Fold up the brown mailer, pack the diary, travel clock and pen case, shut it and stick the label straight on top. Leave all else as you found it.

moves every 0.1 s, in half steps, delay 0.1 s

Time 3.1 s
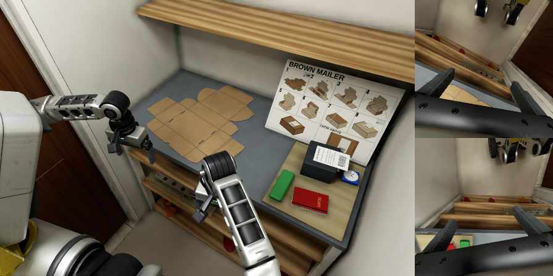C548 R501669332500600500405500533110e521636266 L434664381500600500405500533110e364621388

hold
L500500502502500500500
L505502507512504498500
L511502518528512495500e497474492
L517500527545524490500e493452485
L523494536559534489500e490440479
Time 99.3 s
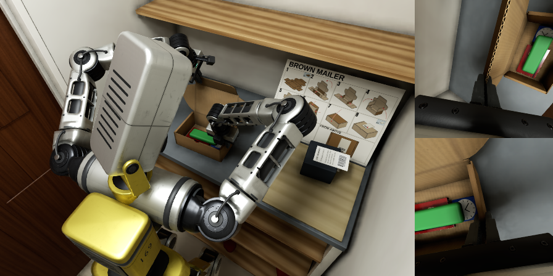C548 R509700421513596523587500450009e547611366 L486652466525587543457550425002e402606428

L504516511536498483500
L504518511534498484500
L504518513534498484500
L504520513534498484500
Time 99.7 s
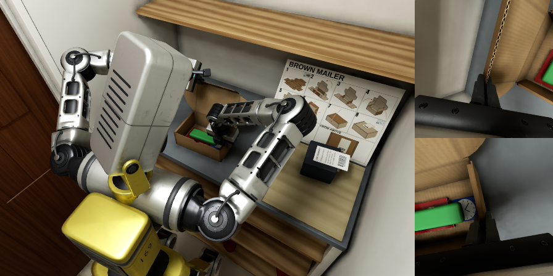C548 R509700421513596523587500450009e547611366 L487654467536568563466573440002e396606428

L505522515534498484500
L505524515534498484500
L505524515532498484500
L502520510528498487500
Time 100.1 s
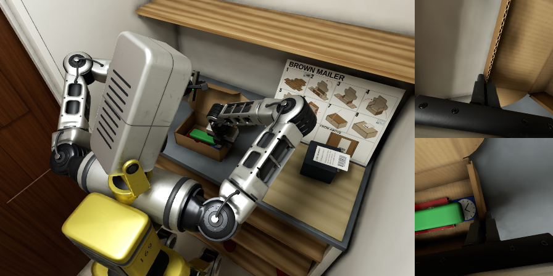C548 R509700421513596523587500450009e547611366 L488657469545544578478590462002e395612430

L490502490506498497500e498498498
L478484467483498509500
R497510496 L471478452472498515500
R497508496498498500519 L468480449474498515500
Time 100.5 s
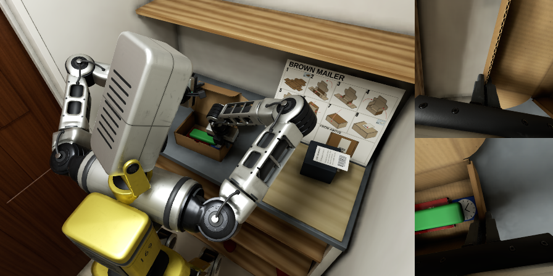C548 R509700421513596523587500450009e547611366 L486657466546538580481593467002e393612430

L471488451476498515500
R497500496 L471494454480498512522
R500454500 L482498471
R506412499500492500512 L492492487496500503520
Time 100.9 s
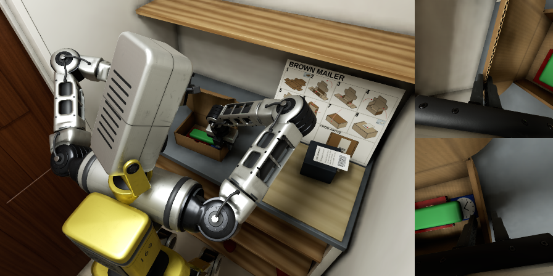C548 R508700421513597522587500451028e547612366 L480654455541556572472583451020e388605426

R528400497498468498500 L484468479489500506500e485474482
R550410495495442497500 L470446467477498510500e468466471
R566418494495422497500 L459456485469500510500e457486477
R568424496497410494504 L454486517463502509500
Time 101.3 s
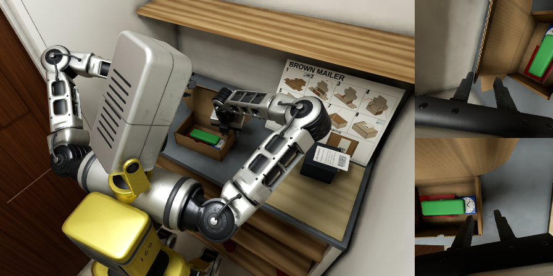C548 R514681420509597524596498471040e553606355 L476647450538564567469577444040e384601423

R554432508501400492500 L454502539461502509500
R538438519502396491500e522516476 L455506543461502509500
R523444526506394491500e511514494 L457508542461502509500
R517452536510398490500e504516509 L461514544461504507504
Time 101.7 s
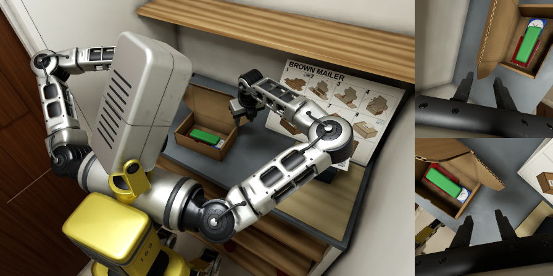C548 R526666421496597525591493540044e562609344 L466646456533583546463556426040e376605422

R527474558511424492500e492518534 L475528549460506505500
R536494575507454495500e482518548 L490542557462506505500
R524504553504478497500 L505556562462506503500
R510504519502492500500 L513562561465506500500
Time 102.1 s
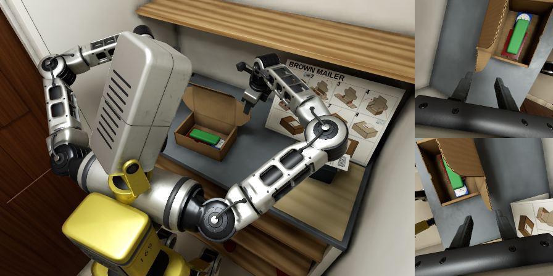C548 R532659433486596526555486582044e560613350 L460651466530594518458530414044e379611427

L509542537480504500500
R500500500 L504514513494502499500
L500498502500500500500
hold
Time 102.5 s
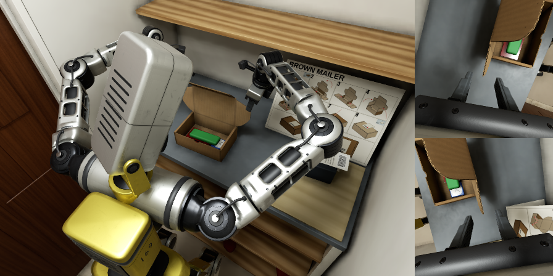C548 R533660435485595526552485584044e560614351 L463660475530595501455515412044e388617431

hold
hold
hold
L500500498
L500498498
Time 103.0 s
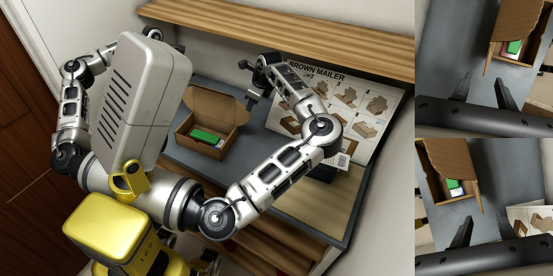C548 R533660435485595526552485584044e560614351 L462660475530595501455515412044e389617431

hold
hold
hold
R497518505494500503496 L506518501494502503496
R495534507489498506500 L511536502491502506500
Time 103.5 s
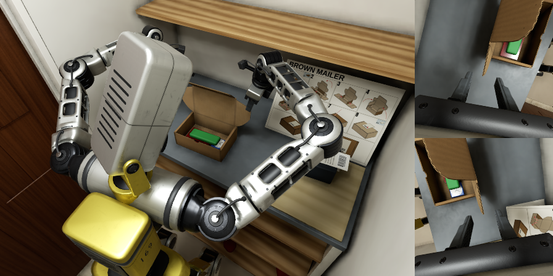C548 R533660435485595526552485584044e560614351 L462659474530595501455515412044e388617431

R494544511487498506500 L514546501487502506500
R494538509489500506460 L513538502489502506460
R495522505494500503500 L508522501492502503500
L504508499
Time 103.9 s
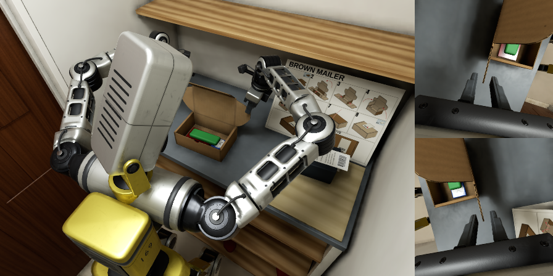C548 R531668437481596518552494585010e558618356 L465667475526596493453506412010e395620433

R500506502
R498506500500506500500 L502506498502494500500
R485506482504532499500 L492508477504468497500
R470508461508560501500 L483508454505440493500
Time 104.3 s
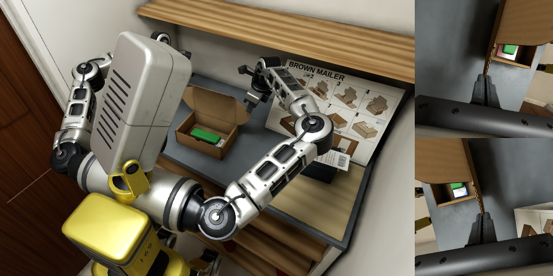C548 R531668437480596517552495585002e558618357 L465668475525596491453504412002e395621433

R461510456513576502500e517464448 L483510442504424491500e414472473
R459512465513582502500 L492512445504418489500
R456512473511584504500 L501514449504416487500
R456514480513584506500 L507514452501418486500
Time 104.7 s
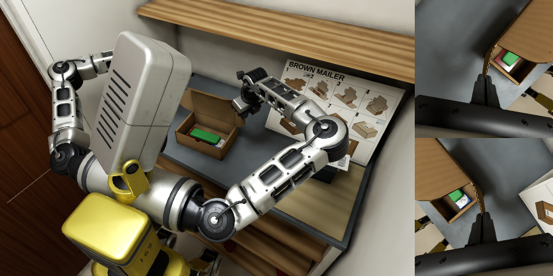C548 R525669429491595531584490554002e561611347 L462668466531595508496510401002e379616429

R455514486514582508500 L512514455501420484500
R456514492516580509500e451458531 L516514456501420482500e518462489
R457514498516580509500e441460541 L521516460500420480500
R458514504518580511500e434468551 L524514465500420478500e547480503
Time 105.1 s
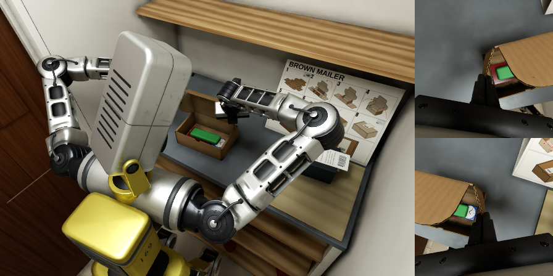C548 R516671426510590542599491495002e554602350 L463671456531590530555509417002e377609425

R463514507520572511500 L525516471502428477500e549498513
R483520505525544502500 L519522484511458480500
R502526502527514491500 L515528495521486482500
R513530502528502485500 L512530500525498483500
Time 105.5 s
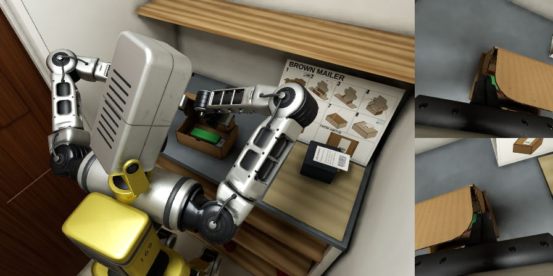C548 R508673426529584545583502444002e542597359 L468673449524584548590498457002e386606426

R515530503528500485500 L513532502528500485500
R517532505528500485500 L513532504528500485500
R517532505528500485500 L515534505526500485500
R518532507528500485500e489540539 L516534509528500485500e534540520
